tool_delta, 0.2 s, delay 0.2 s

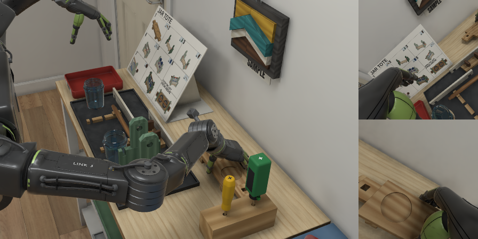R 153 889 1024, -7 99 16, 92 0 40, 84, tips 15 -2 125, 21 98 126, 4 97 125, -13 97 122, -28 102 104. L -278 625 1344, 0 100 0, -94 0 -33, 96, tips 15 12 123, 21 -106 124, 4 -106 125, -13 -107 122, -28 -104 102. Base. Camera 916, 1 57 82, 100 -2 0

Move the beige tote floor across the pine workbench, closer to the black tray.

R504499486500500500485t500522501i500491502m500493500r500497500l501497502 L500500500 B500500500
